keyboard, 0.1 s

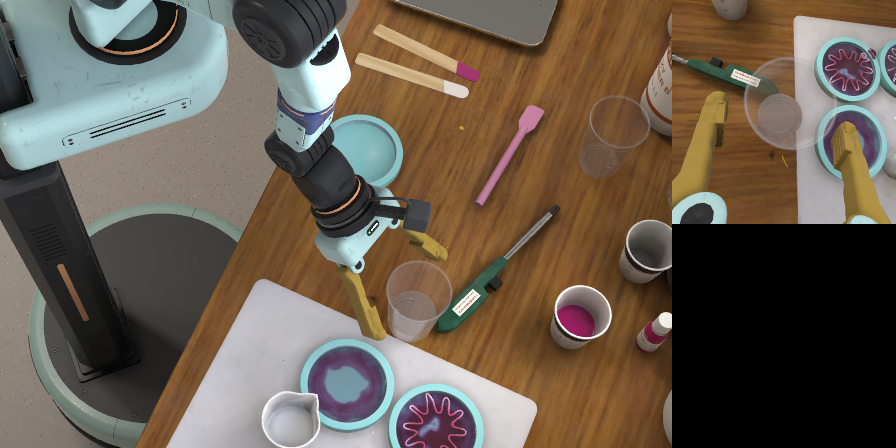R 120 1114 437, 52 76 -39, -60 1 -80, 100. Camera 1189, 4 91 42, 100 -4 0

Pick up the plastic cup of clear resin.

> d4 f4 s3 l1 x18
